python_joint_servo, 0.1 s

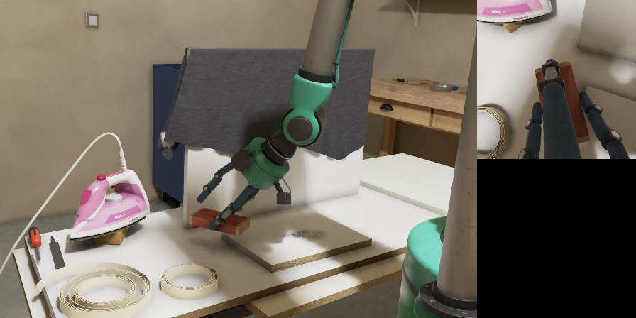R joints -9 9 39 121 -32 -29 -19, 608 166 127, 54 34 -77, 79 -53 31, 71. Torso joints 148. Camera -378 778 566, 80 -54 -26, -55 -83 5
arm.servo_j([-0.153, 0.150, 0.673, 2.109, -0.561, -0.508, -0.338])
arm.gripper.move(0.071)
torso.move(0.148)

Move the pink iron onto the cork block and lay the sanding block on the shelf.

arm.servo_j([-0.101, 0.092, 0.725, 2.137, -0.401, -0.513, -0.415])
arm.gripper.move(0.061)
